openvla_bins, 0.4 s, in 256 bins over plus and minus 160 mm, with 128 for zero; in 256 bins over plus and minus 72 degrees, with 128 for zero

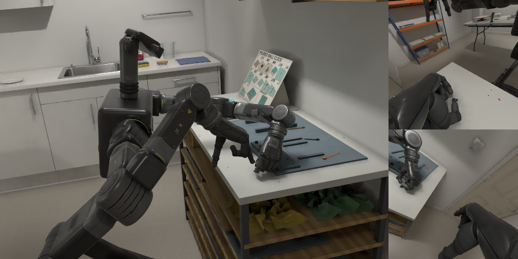R 112 88 1038, 7 93 36, 99 -9 6, 65, tips 15 -9 124, 15 99 126, 7 44 74, -10 40 66, -21 39 60. L 224 147 1349, -36 84 41, 19 -36 91, 10, tips 17 -29 107, 18 -65 107, 7 -43 75, -10 -40 66, -22 -39 59. Base. Camera 645, -7 -93 -36

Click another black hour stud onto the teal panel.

128 128 128 128 128 128 172 128 128 128 128 128 128 128 128 128 128 128 128 128 128 128 127 136 132 131 123 139 28 128 128 128 128 128 128 128 128 128 128 128 128 128 128 128 128 128 128
